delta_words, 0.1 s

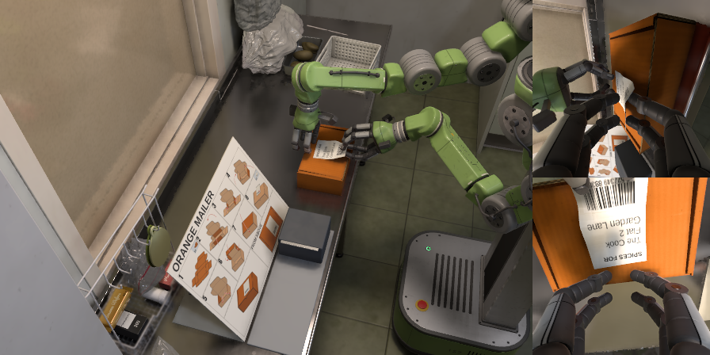R 64 1113 1108, -3 100 0, -39 -1 -92, 24, tips 18 -20 146, 18 20 146, -18 22 147, -18 -22 147. L 183 1094 1072, -89 44 14, 42 89 -17, 10, tips 19 16 146, 18 -10 146, -18 -9 146, -18 14 146. Base. Camera 1998, -4 75 66, 100 5 0

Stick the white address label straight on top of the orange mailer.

R right 2 down 9 away 1 tipaway 0 open 17t501492503i500509503m500500500r500500500 L left 1 down 1 tipaway 0 open 1t500501500i500500500m500500500r500500500 B500500500
